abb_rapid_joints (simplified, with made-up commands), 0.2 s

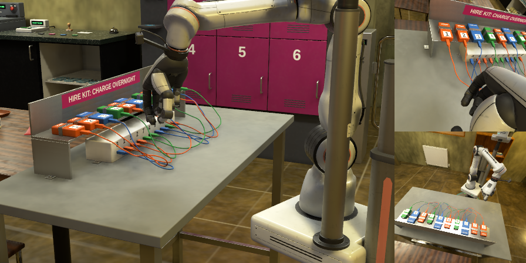R joints -51 -9 106 -41 84 51, 376 345 1016, -24 21 -95, 92 -28 -29, 27, tips 23 33 155, 23 100 157, 9 62 105, -14 57 94, -30 55 85. Torso joints 360. Base. Camera -723 1224 1401, 70 -66 -28, -68 -73 0
MoveAbsJ [-50.9,-9.3,105.5,-41.2,83.8,50.9], v10, fine, tool0;
g_MoveTo 26.9;
Set_thumb [22.9,32.8,155.0];
Set_index [23.3,99.8,156.7];
Set_middle [9.0,62.1,105.1];
Set_ring [-13.8,56.9,93.7];
Set_little [-30.0,55.4,84.5];
Set_torso [359.9];
Set_base [0.0,0.0,0.0];

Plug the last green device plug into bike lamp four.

Stop;
